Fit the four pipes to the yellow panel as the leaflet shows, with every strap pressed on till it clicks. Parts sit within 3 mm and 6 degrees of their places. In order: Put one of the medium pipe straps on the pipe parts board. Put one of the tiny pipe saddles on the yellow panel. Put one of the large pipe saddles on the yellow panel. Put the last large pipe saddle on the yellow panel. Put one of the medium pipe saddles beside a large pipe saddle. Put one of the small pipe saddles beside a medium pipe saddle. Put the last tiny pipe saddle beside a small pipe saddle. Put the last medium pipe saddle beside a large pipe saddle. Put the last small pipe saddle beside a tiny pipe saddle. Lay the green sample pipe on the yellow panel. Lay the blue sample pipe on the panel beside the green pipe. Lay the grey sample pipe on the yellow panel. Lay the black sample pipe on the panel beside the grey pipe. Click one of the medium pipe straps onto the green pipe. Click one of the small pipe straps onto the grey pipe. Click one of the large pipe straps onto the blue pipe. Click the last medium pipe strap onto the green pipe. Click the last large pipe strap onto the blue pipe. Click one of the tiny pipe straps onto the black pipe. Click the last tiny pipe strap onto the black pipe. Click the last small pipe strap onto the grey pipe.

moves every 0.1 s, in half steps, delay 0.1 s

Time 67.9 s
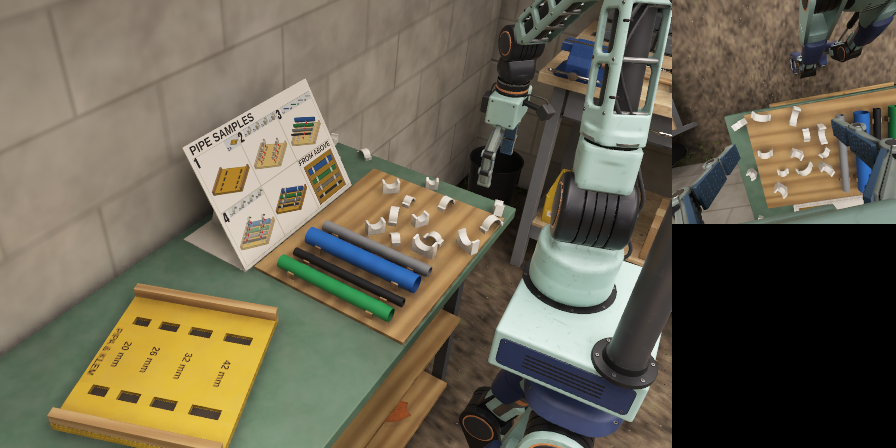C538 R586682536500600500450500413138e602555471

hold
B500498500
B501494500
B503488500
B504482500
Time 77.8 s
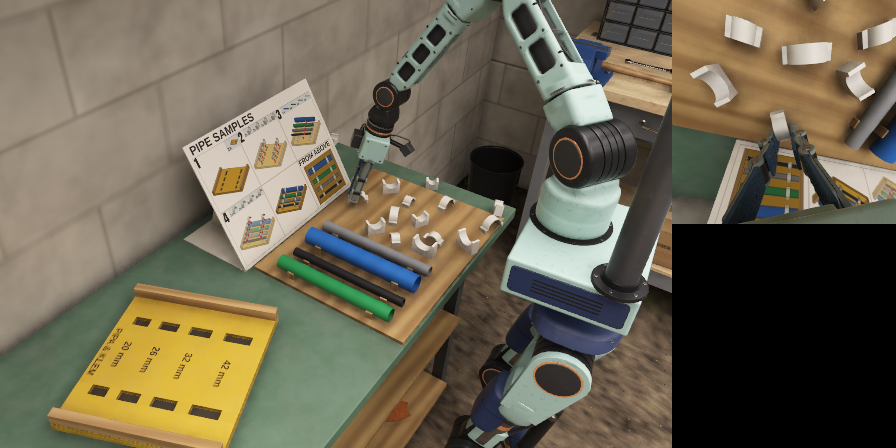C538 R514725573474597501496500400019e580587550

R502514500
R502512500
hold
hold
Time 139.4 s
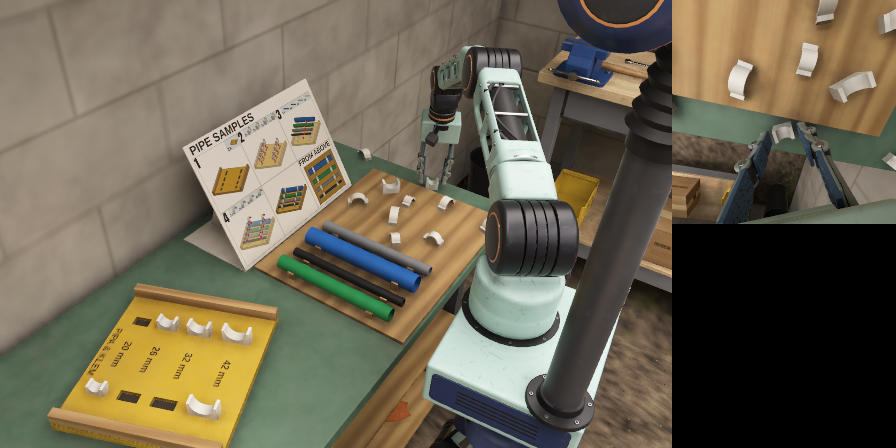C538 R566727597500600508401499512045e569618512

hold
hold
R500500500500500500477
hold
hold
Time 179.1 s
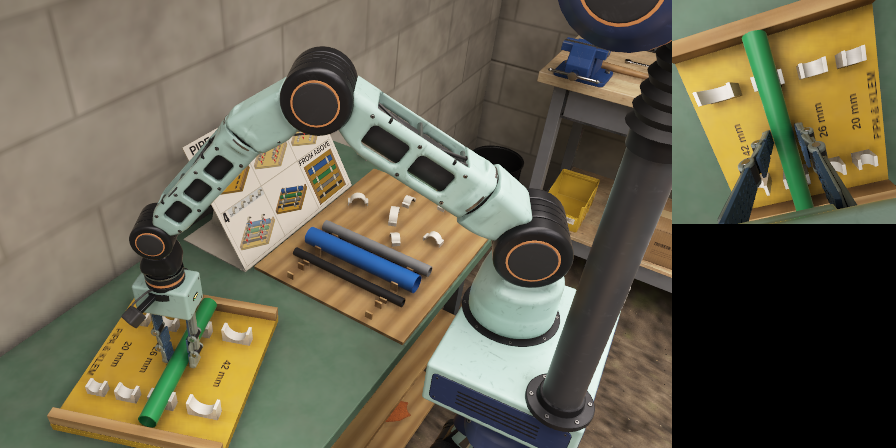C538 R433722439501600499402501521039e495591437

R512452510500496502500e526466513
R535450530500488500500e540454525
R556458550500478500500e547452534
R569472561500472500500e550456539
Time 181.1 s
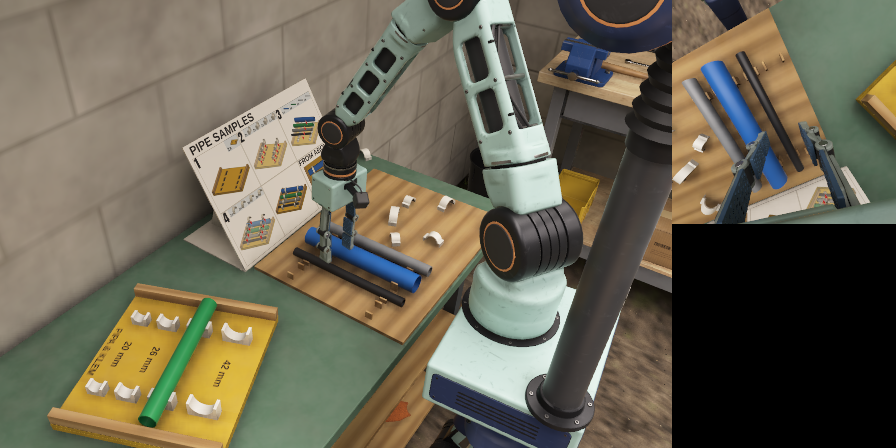C538 R505710504499600499431499428052e546568474

R555518548500478498500
R541524535502484498500
R525520522502490500500
R510510510
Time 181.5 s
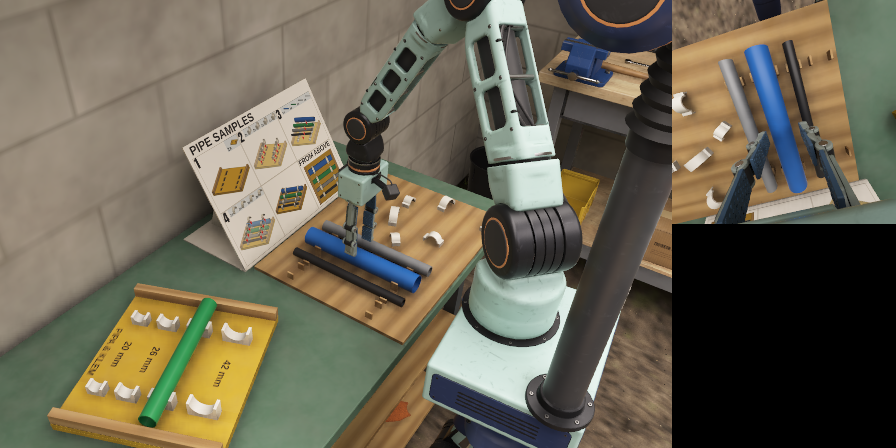C538 R515714514499600500443499418052e553571481

hold
hold
hold
hold
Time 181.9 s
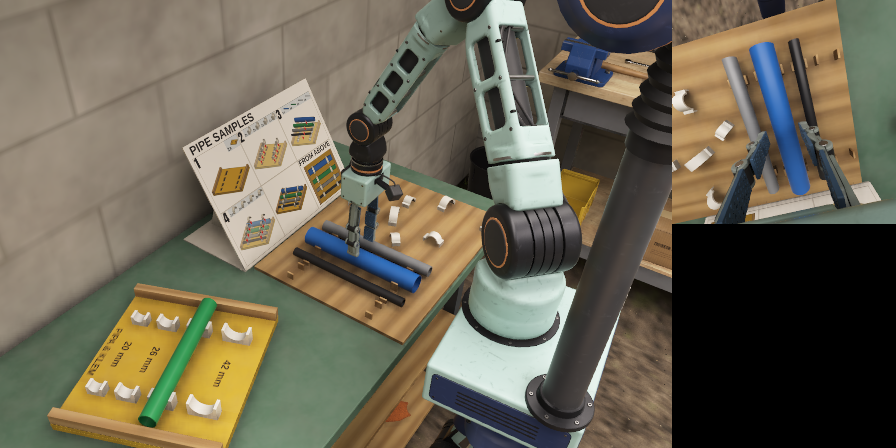C538 R516715515499600500443499418052e554572482

R500516500
R500532500
R500540500
R502540500
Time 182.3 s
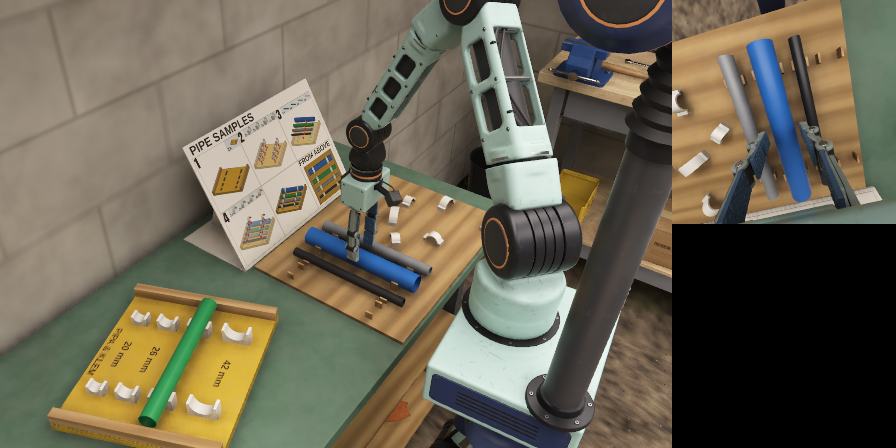C538 R516719515499600500443499418052e552574484

R500532500
R500522500
R500510500
hold
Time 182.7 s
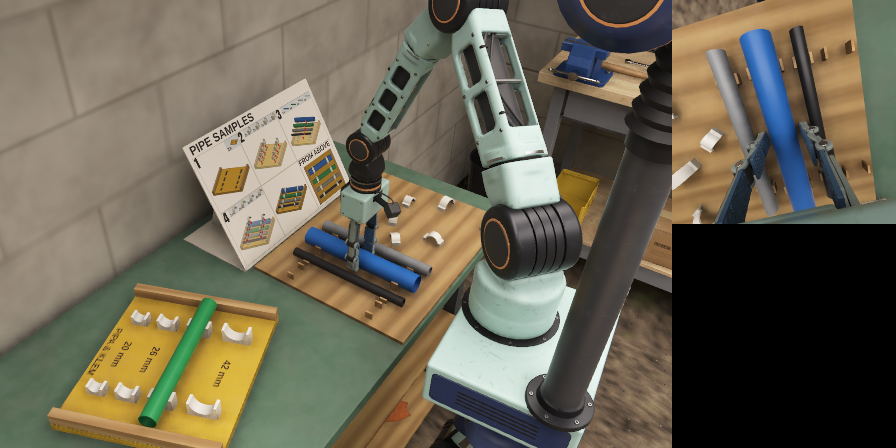C538 R516726514499600500443499418052e549578487

R500500500
R500500500500500500480
hold
hold
hold
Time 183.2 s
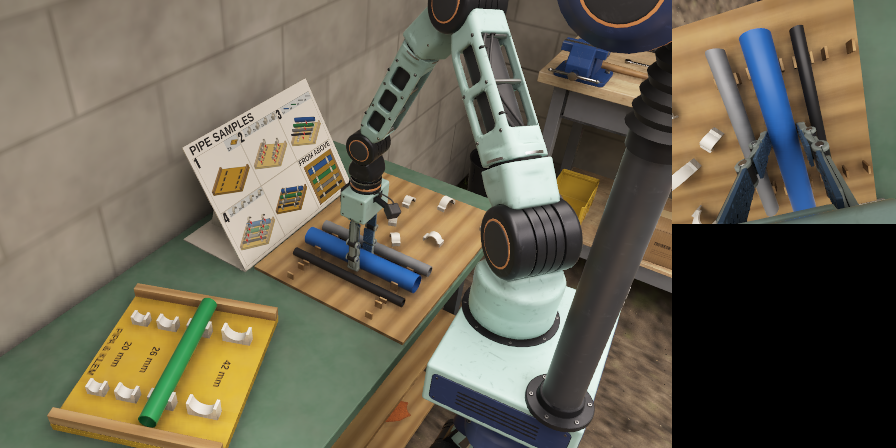C538 R516726514499600500443499418041e549578488

hold
hold
R500478500
R496456497500502500500
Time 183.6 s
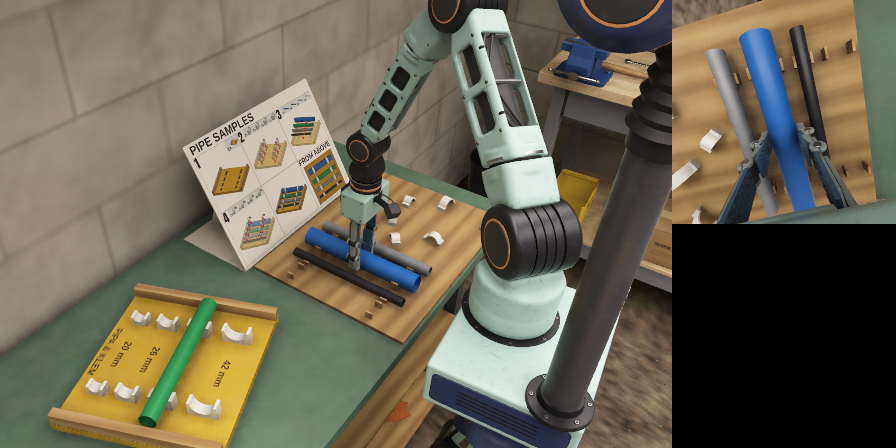C538 R516725514499600500443499418040e549578488

R481444479500510500500
R465446457500518500500
R447460440500526498500
R438476426498532500500e461478457
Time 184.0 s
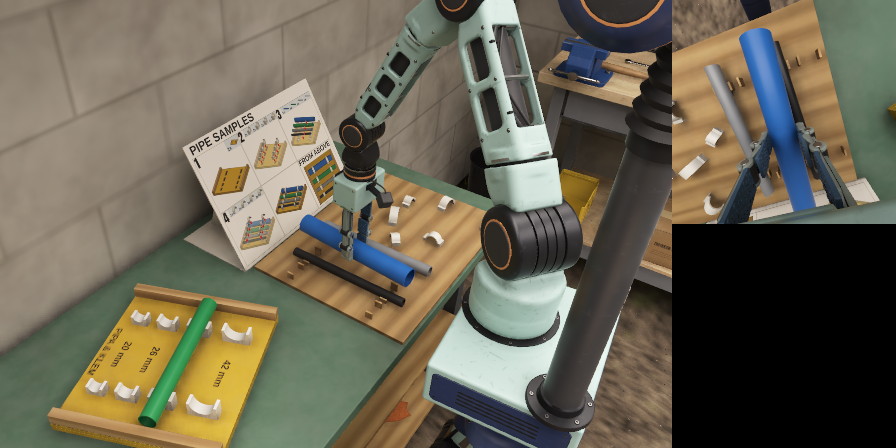C538 R511714508499600501435500424040e550571479

R432486421500534500500e456486458
R432490421500534500500e453490455
R431492419500534500500
R433496419498534502500
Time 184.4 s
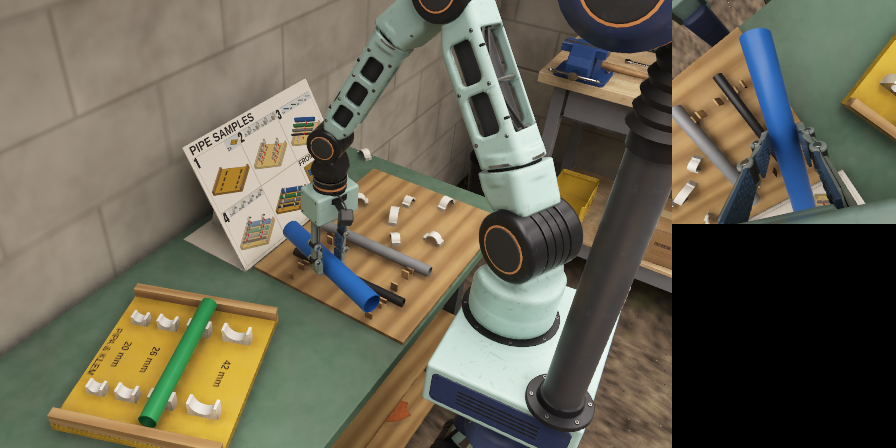C538 R497711491500600501418500443040e540567469

R432498421500534502500
R430498421500534500500
R431498419500534500500
R432500421500534502500
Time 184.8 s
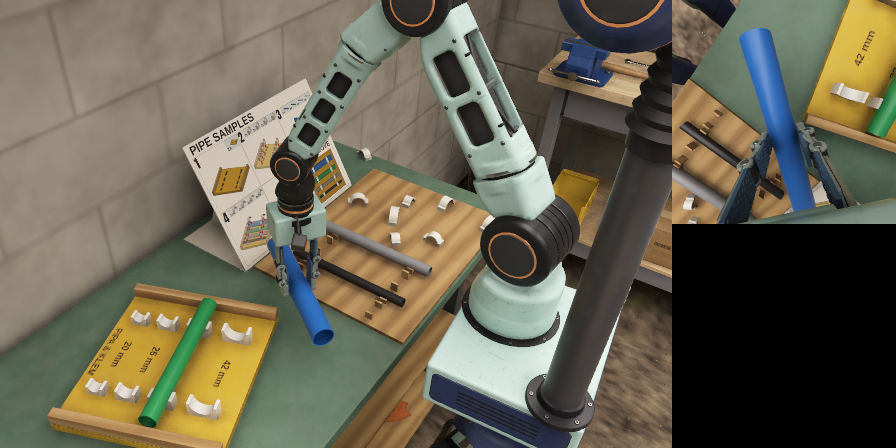C538 R482710473500600500406501466040e529567458

R432500421500534502500
R431500419498536502500
R433502419500534502500
R432504421500534502500
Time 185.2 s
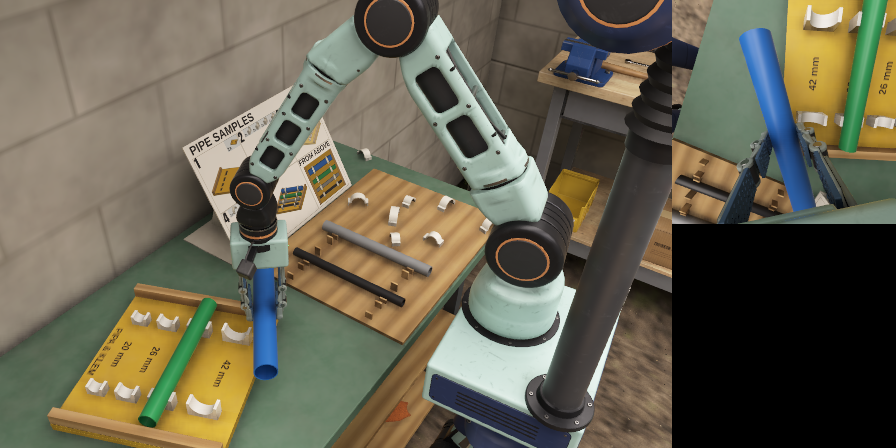C538 R468711455500600500400500492040e519569447

R438506426500532500500e460520459
R442506433500528500500
R456510448500522502500
R468512462500516502500
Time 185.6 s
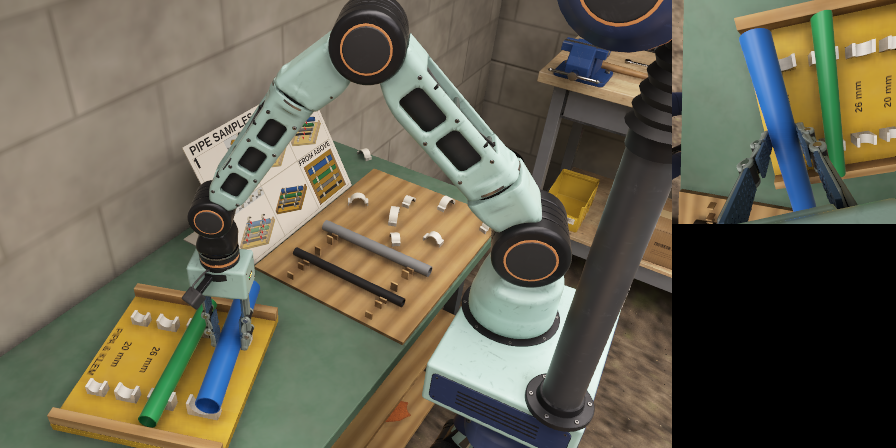C538 R455712439501600500401501515040e510573437

R481506479
hold
R500498500500502502500
hold
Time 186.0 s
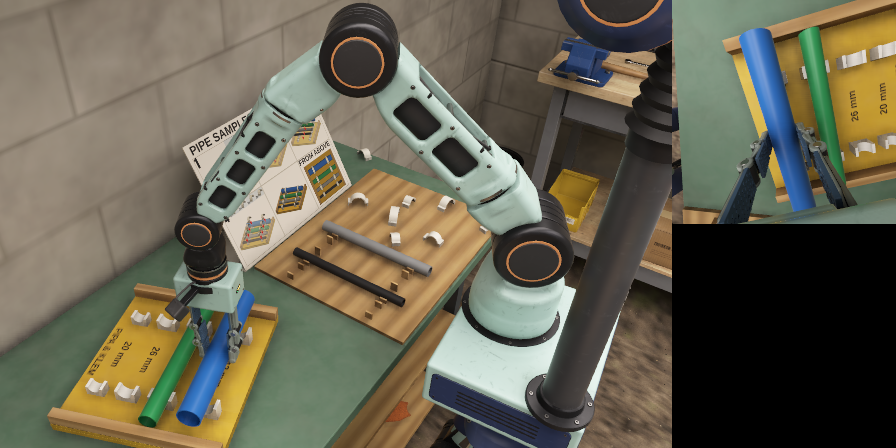C538 R452713435500600500402500520040e507575433

R500500500500500500500
R500502500
R500512500
R500522500
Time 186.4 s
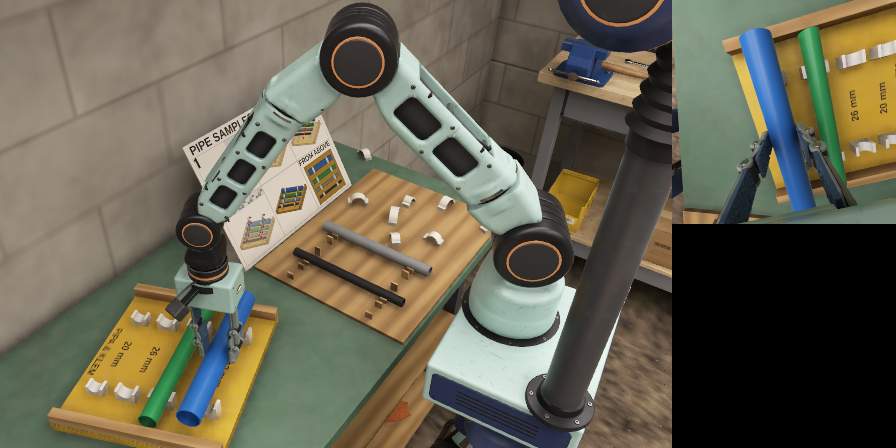C538 R452714435500600500402500521040e507575433

R500526502
R500528502
R500522500
R500514500
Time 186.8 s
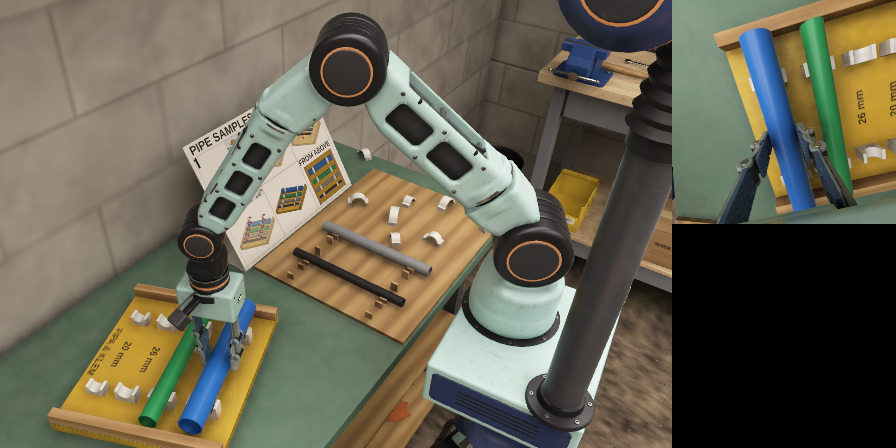C538 R452720435500600500402500521040e504579434

hold
R500502500
hold
hold
R500500500
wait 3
R500500500500500500514
R500500500500500500508
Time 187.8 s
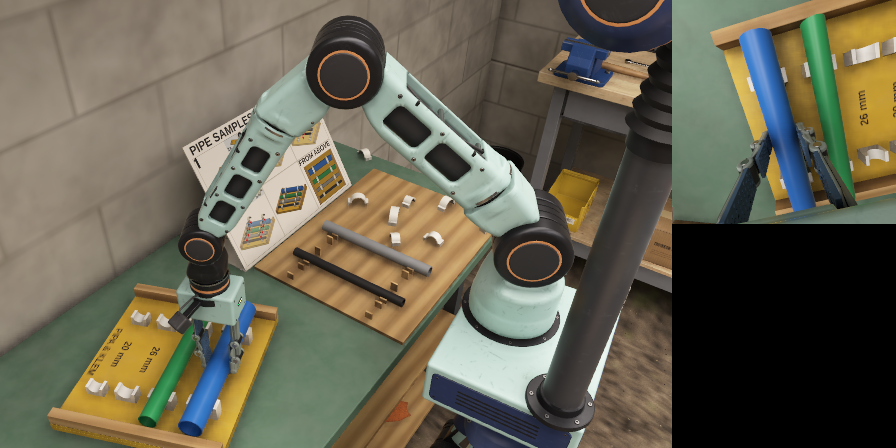C538 R451721435500600500402500521040e503580434

hold
hold
R500492500
R500472500
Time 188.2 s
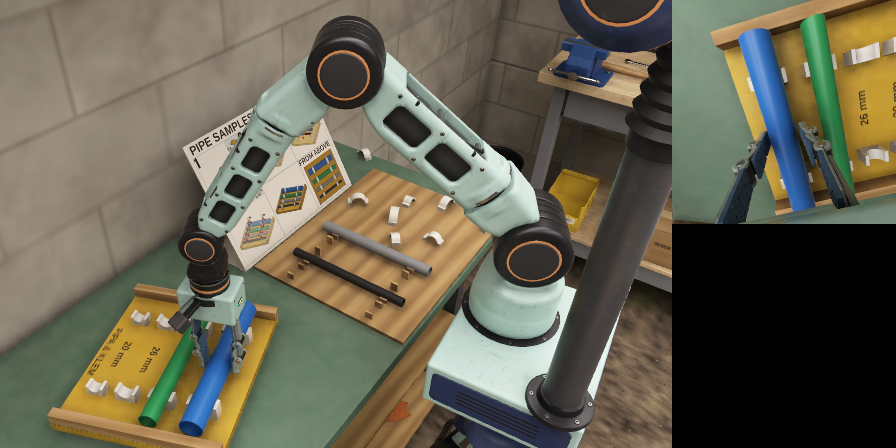C538 R452721435500600500402500521049e503580434

R509454508500496500500
R527448531500488500500
R549456557500480498500
R562474576500474498500
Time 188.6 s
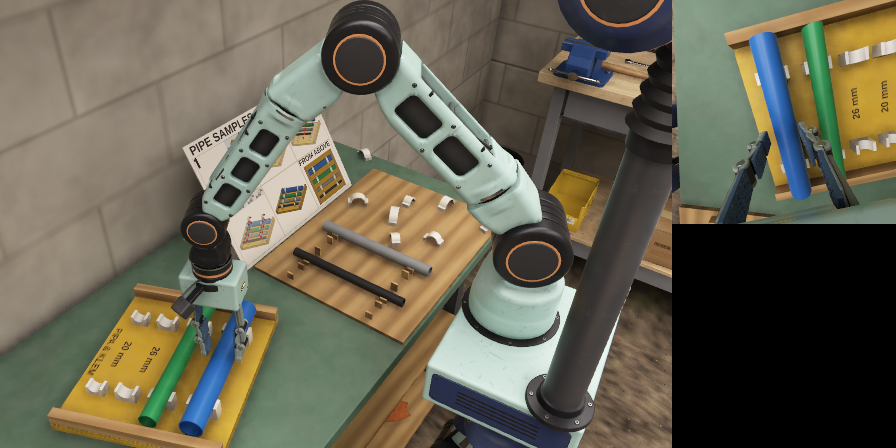C538 R454712438499600500401499517049e509574435

R567488583498470498487
R571496585498468500500
R571500585500468500500
R571500583500468498500
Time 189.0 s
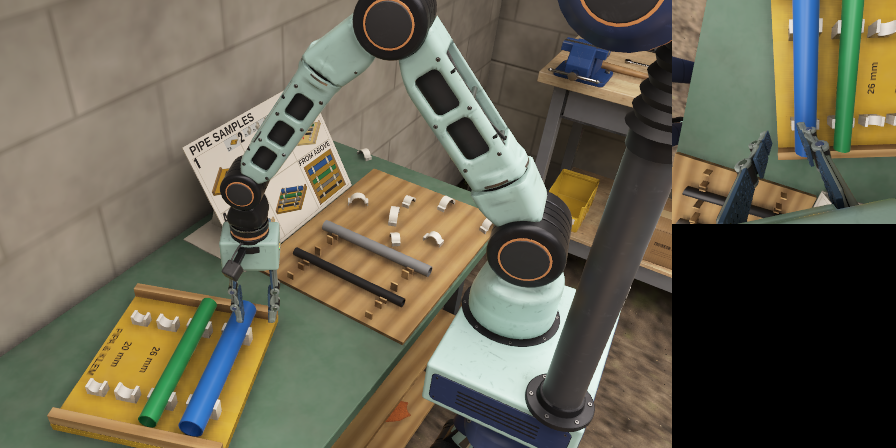C538 R468709456500600500400500495040e519568446

R571500583500468498500
R569500585500468500500
R571500585500468498500e548496551
R571500583502468498500e548498549
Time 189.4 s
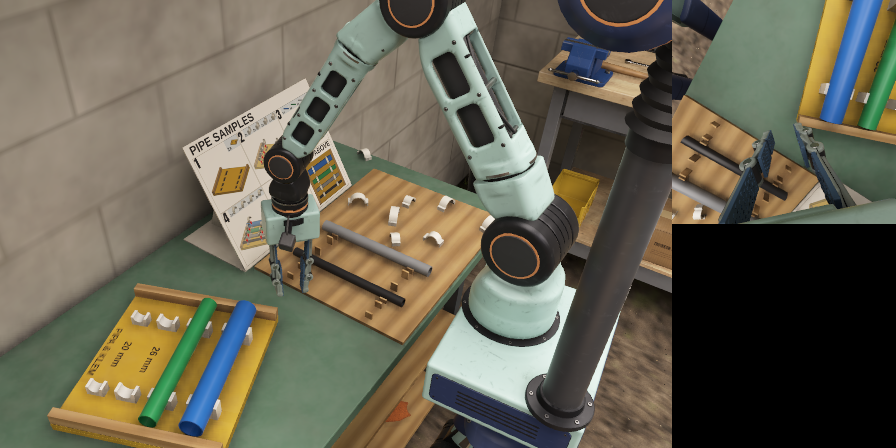C538 R483709475499600499404499471036e529566456

R571500583502468498500
R571500585500468500500
R570500587500468500500
R571500585500470498500
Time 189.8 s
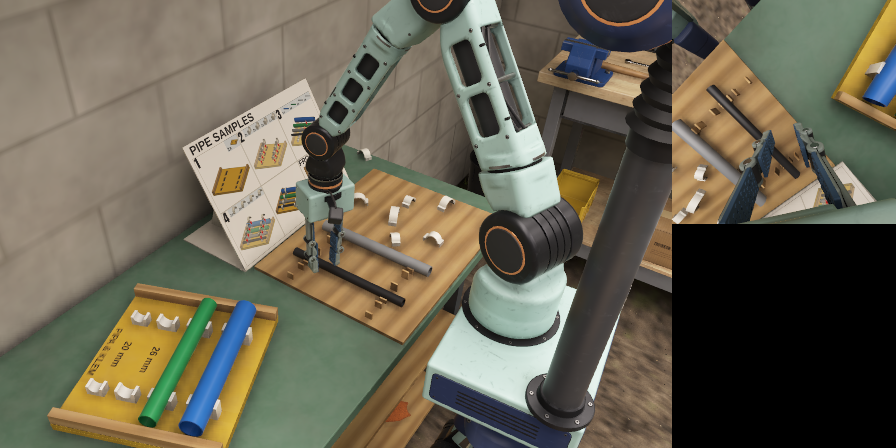C538 R498708494499600500414499449036e540566467

R571502583500470498500
R571504585500468500500
R569512583500468500500
R562522576502472500500
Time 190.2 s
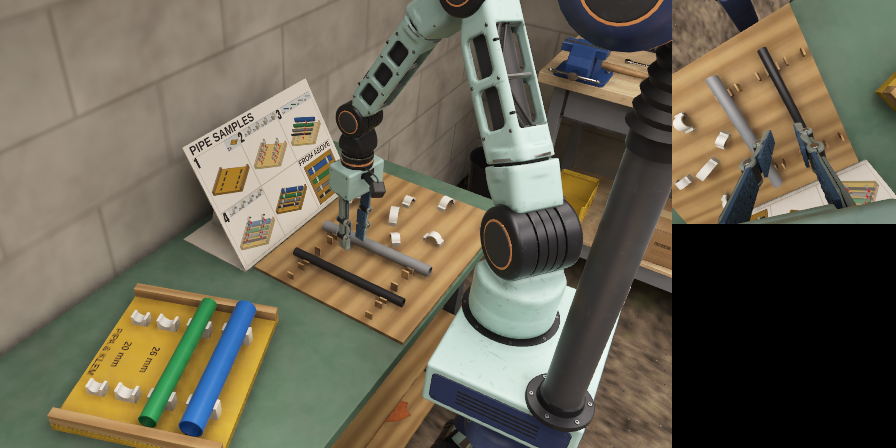C538 R513709513499600499429499430036e551568477

R552532562502476498500
R534538540502484498500
R517536521502492500500
R505520507
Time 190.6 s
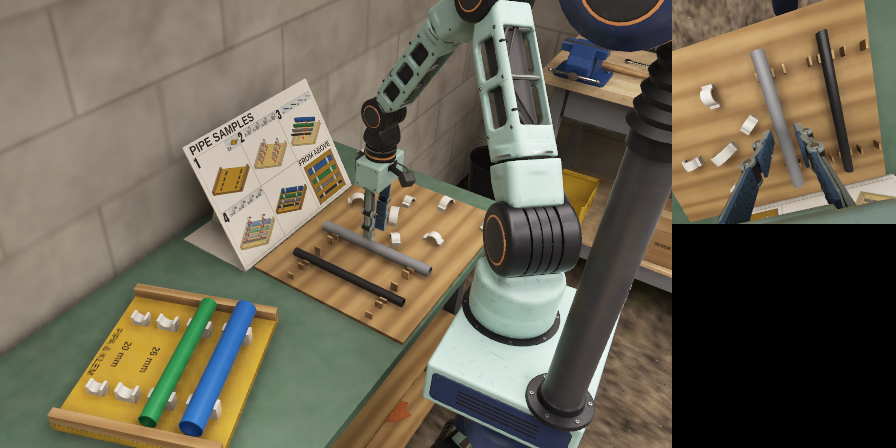C538 R524715526499600499442499418036e558575486

hold
hold
R500500500
R500506500
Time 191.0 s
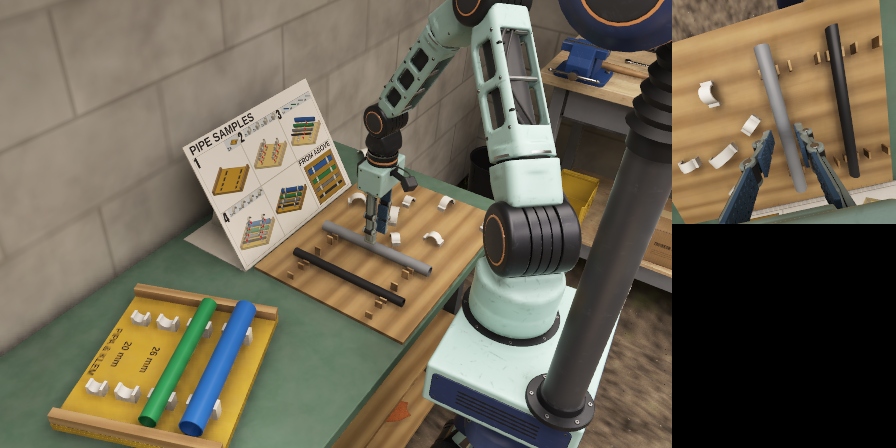C538 R525718527499600500443500418036e558576488

R500518500
R500530500
R500538500
R500534500
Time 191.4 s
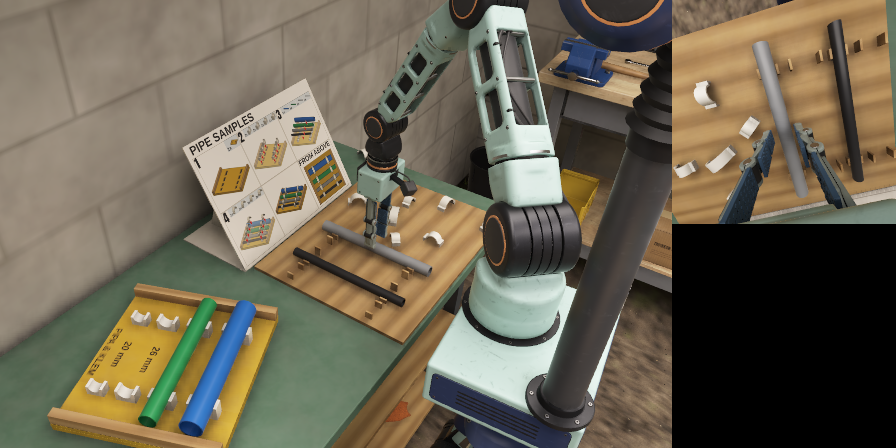C538 R525722527499600500443500418036e557578490

R500526500
R500516500
R500508500
hold
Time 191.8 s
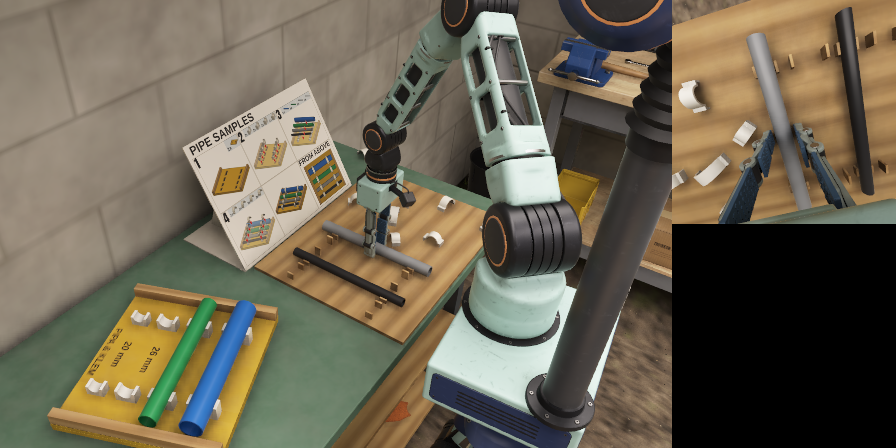C538 R525728527499600500443500418036e555582493

hold
R500500500500500500480
hold
hold
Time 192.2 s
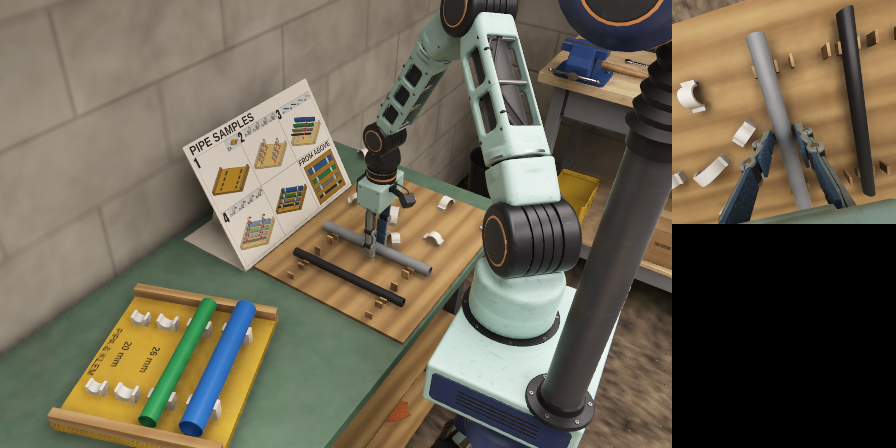C538 R525728527499600500443500418033e555582493

hold
hold
hold
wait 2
R500476500
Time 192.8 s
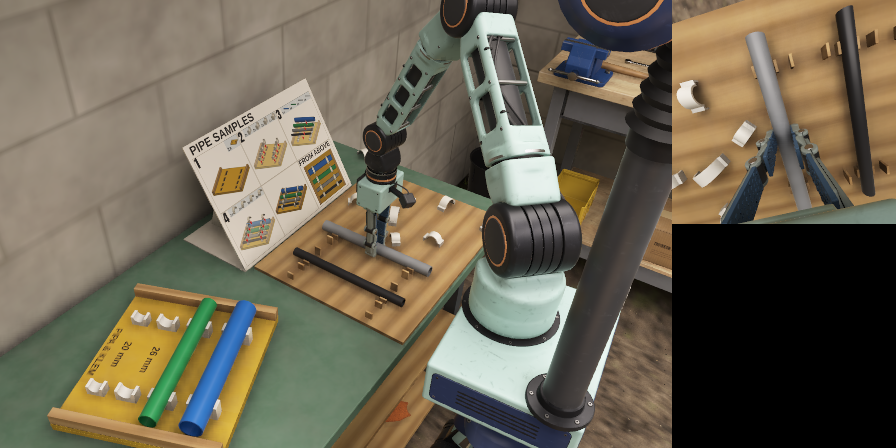C538 R525728527499600500443500418024e555582493

R496452497e518472477
R480434486500506500500
R464432472498512500500
R441444455498518498500
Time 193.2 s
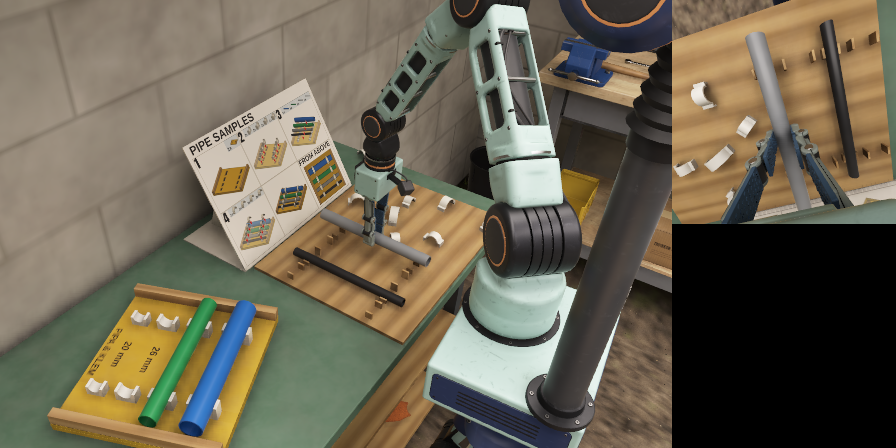C538 R522717525499600501440500420024e557577488

R422460444500524498500
R414476436500526500500
R416484435498526502500
R416490437500526502500
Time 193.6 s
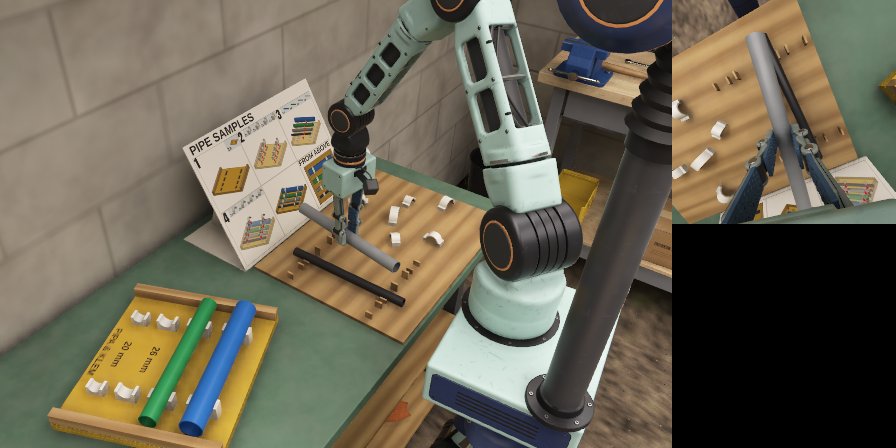C538 R506709512500600501427500431024e548570477

R412492436500526500500
R412496434500526500500
R414498434500526502500
R414500436500526502500e450508473
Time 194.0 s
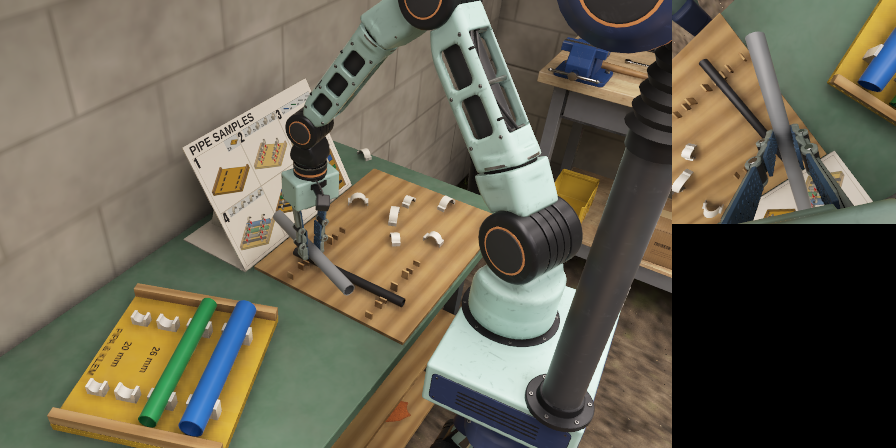C538 R487708498500600500415500447024e536569469

R412500434500528502500e450512473
R412500434500528500500
R414498434500526500500
R414498436500526502500
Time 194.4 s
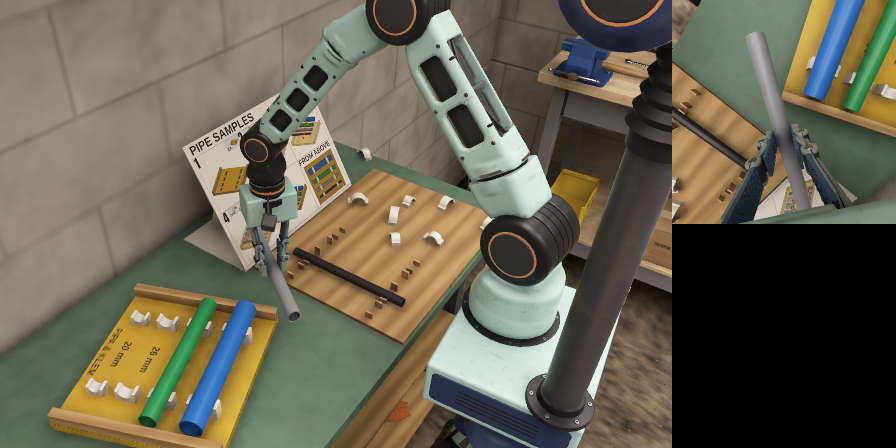C538 R468708483500600500406501466024e524572462

R412500434500526502500
R414502434500526502500
R414502434500526502500
R414502436500526502500
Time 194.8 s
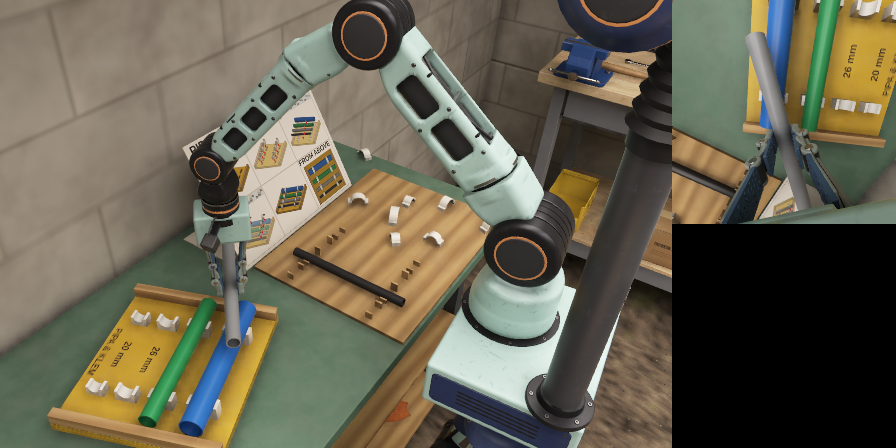C538 R450708468500600500401500485024e512576454

R412506434500526500500
R414510434500526500500
R416514435502526502500
R419520439502524502500e453552466
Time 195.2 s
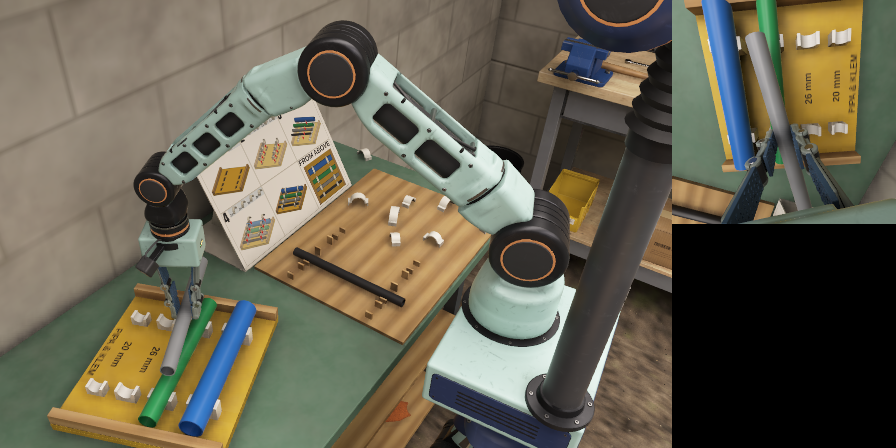C538 R431710454501600499400501506024e501585445

R430526447500522502500
R448534463500516502500
R468536476499510504500
R486522489
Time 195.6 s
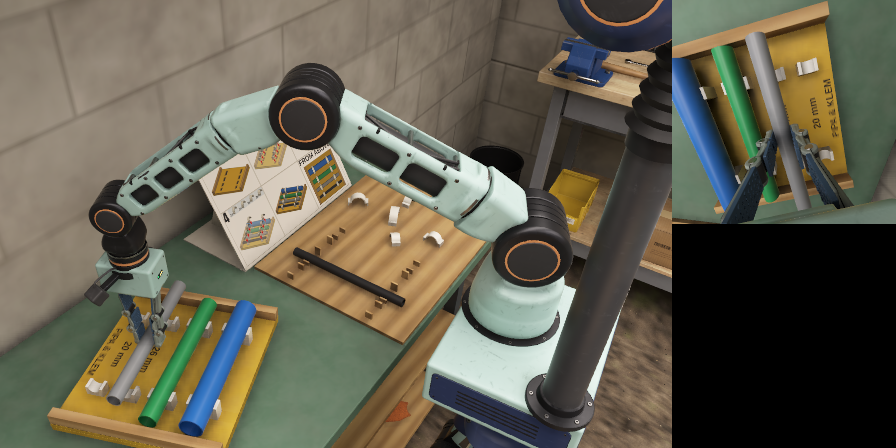C538 R418716443501600500402501520024e491597438

R498506500500500502500
hold
hold
R500510500
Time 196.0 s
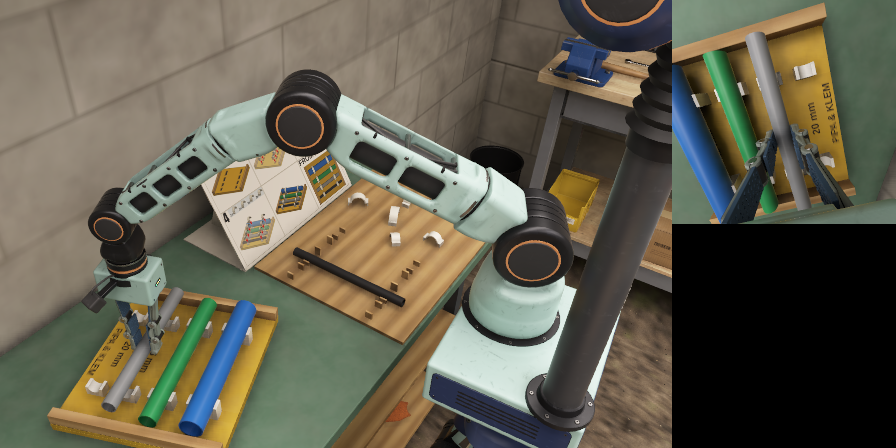C538 R417718443500600500402500521024e490599437

R498518500
R498520500
R500516502
R500514500
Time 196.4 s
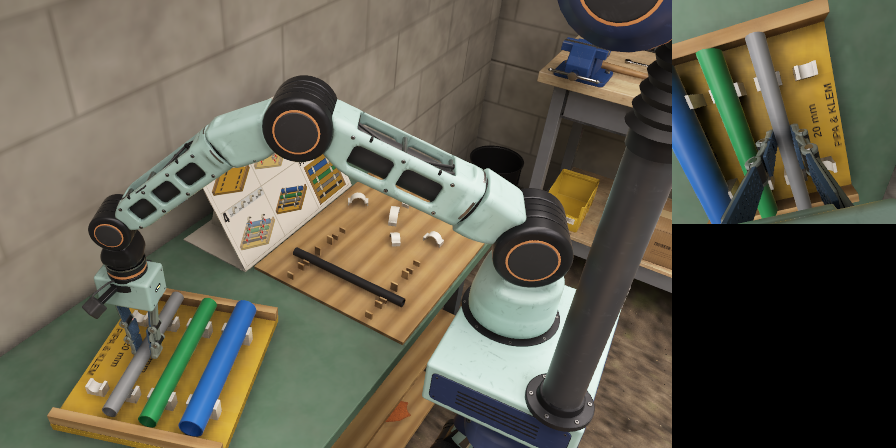C538 R417721443500600499402500521024e489601437

R500512500
hold
hold
hold
R500502500500500498515
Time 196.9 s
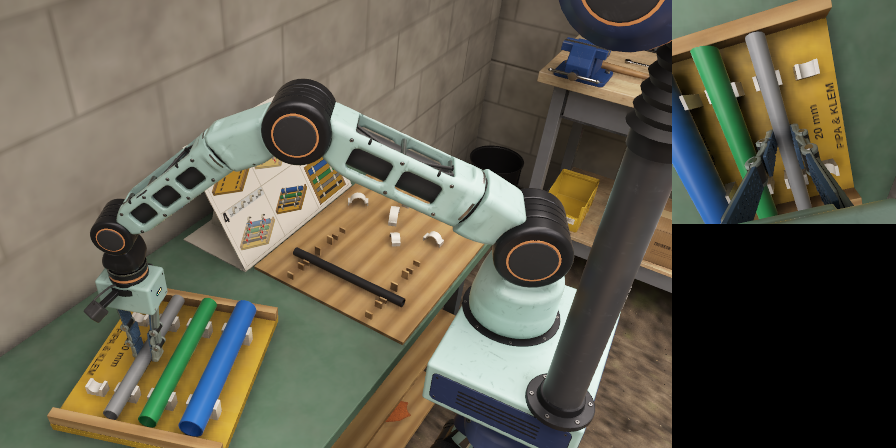C538 R417723443500600500402500521024e489602437

R500502500500500498508
R500502500500500500500
hold
R500496500
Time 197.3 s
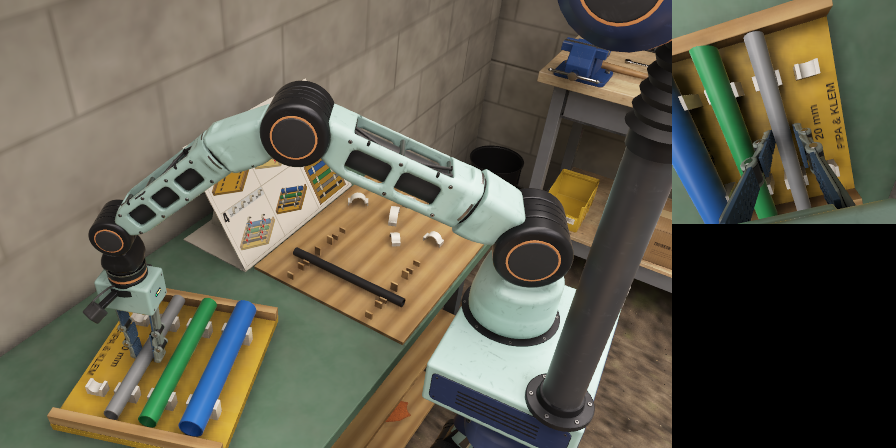C538 R417723443500600500402500521033e488603437

R500478500
R504458503500498500500
R524446516500492500500
R548448531500484500500
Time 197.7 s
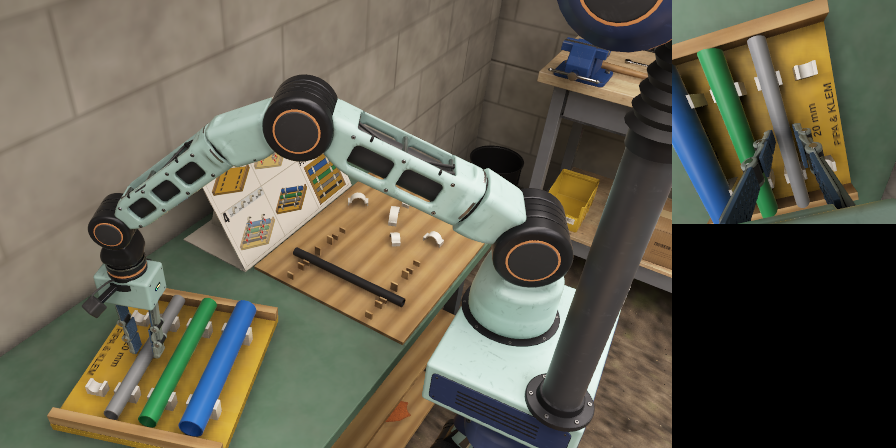C538 R417719443500600500402500521033e490600437

R569460544500476500500
R583472551500470498497
R586484555498468498500
R586490555498468498500
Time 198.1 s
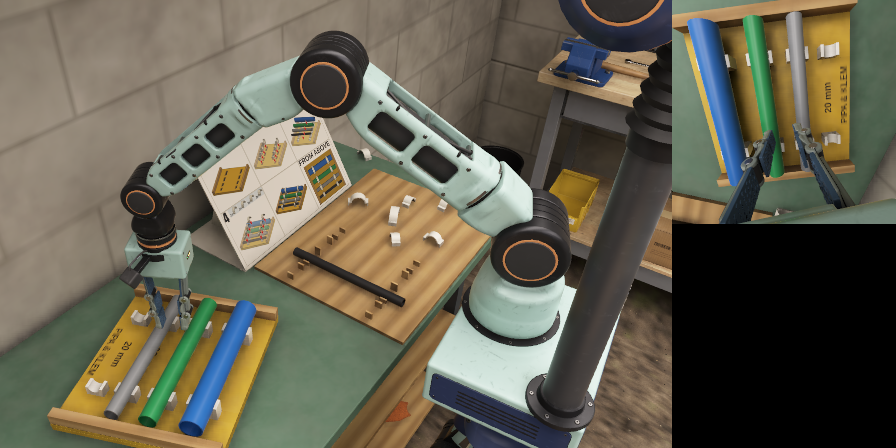C538 R431710452499600500400499504030e500586443

R590492556500468498500
R590494556500468498500e554464542
R588498556500468498500
R588500556498468498500
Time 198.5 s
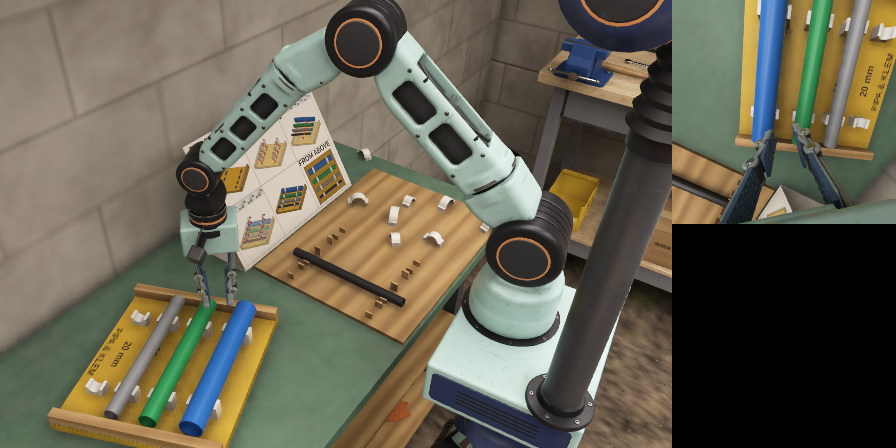C538 R450708464499600500402499479030e511576451

R588500556498468498500
R589500558500468498500
R588502556500468498500
R586502553500470500500
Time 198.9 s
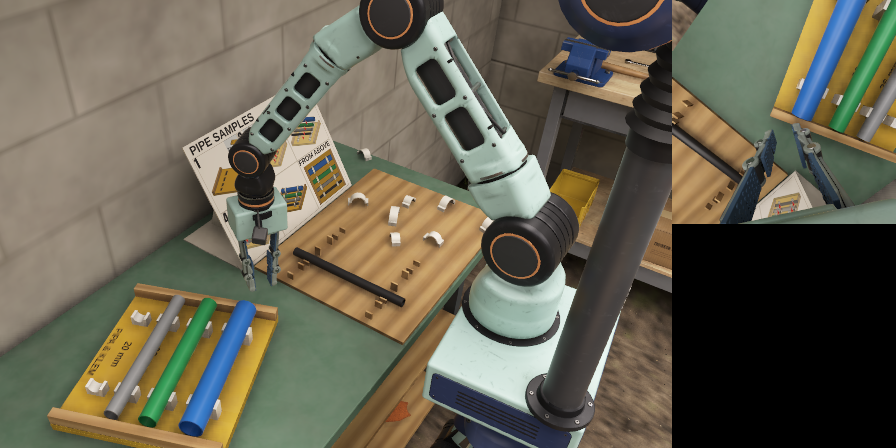C538 R469708477500600500410500456030e523571459

R586504553500470500500
R590506556500468498500
R588510556500468498500
R588514554498468498500
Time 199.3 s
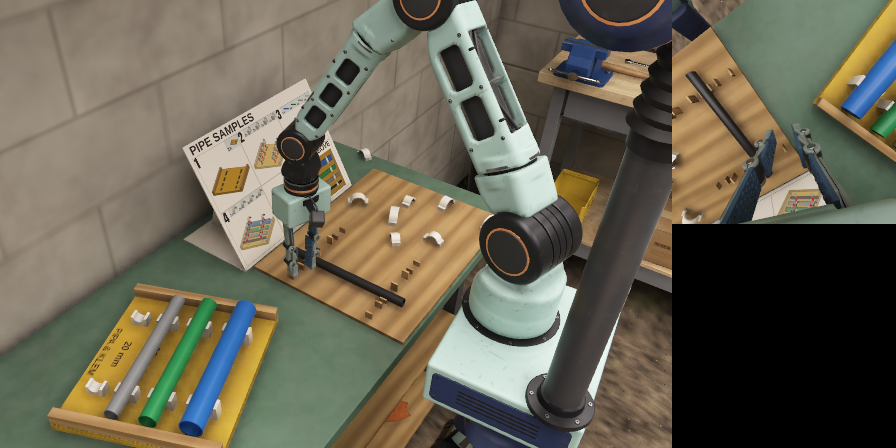C538 R487709489499600500423499436030e534568466

R581520550500470498500e548508541
R569528544500474498500e540512539
R549534531500482500500e519518534
R531534520500490500500e503518527
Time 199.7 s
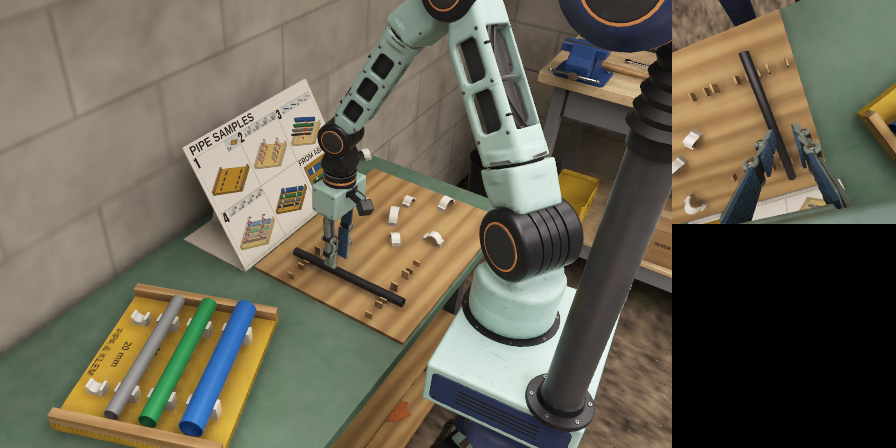C538 R504713501499600500439500421030e545569475

R515522509
hold
hold
hold
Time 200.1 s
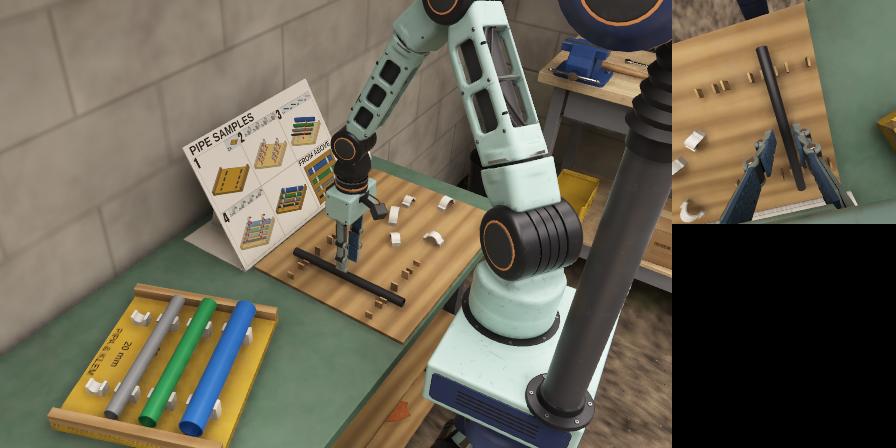C538 R509718503499600500443499418030e545572479

R500514500
R500530500500498500500
R498538500
R500538500
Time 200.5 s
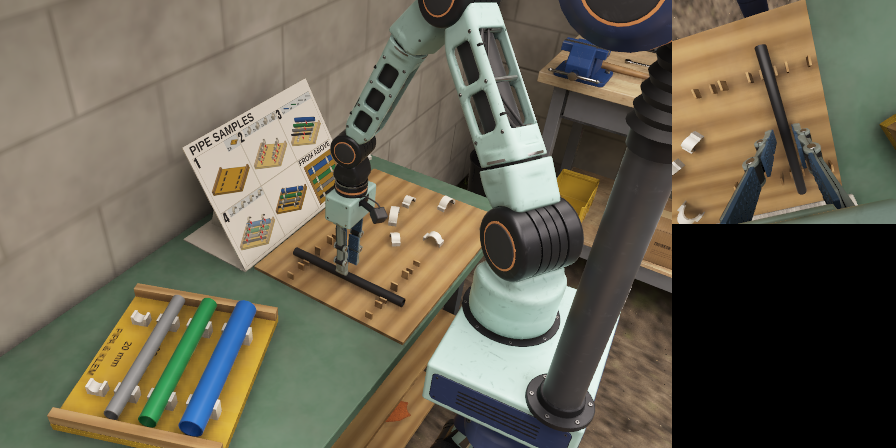C538 R508721503499600500443499418030e543574480

R500530500
R500520502
R500510500
R500502500
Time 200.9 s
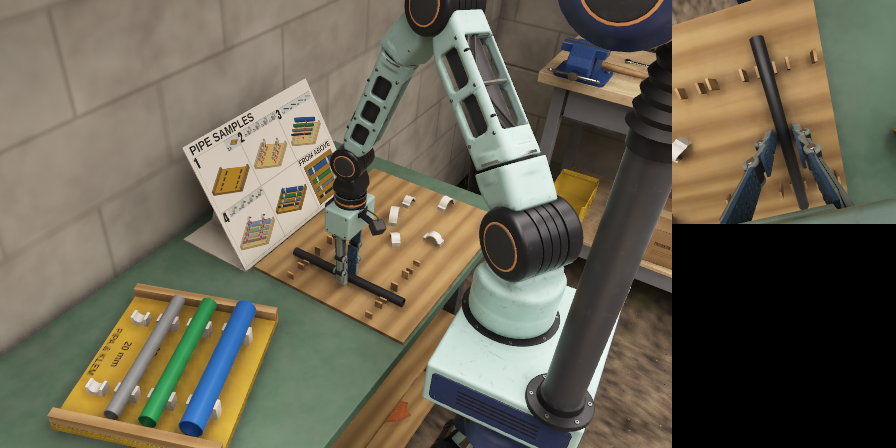C538 R508728503499600500443499418030e540578483

hold
R500500500500500500480
hold
hold
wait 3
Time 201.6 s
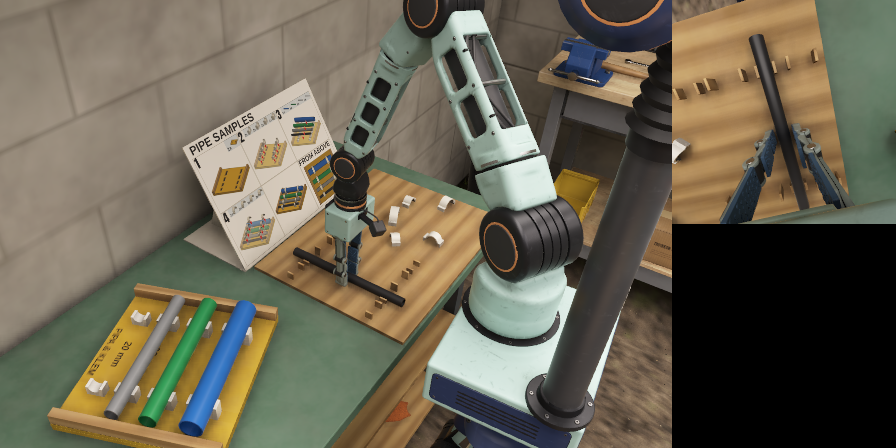C538 R508728503499600500443499418029e539578483

hold
hold
hold
hold
R500478500
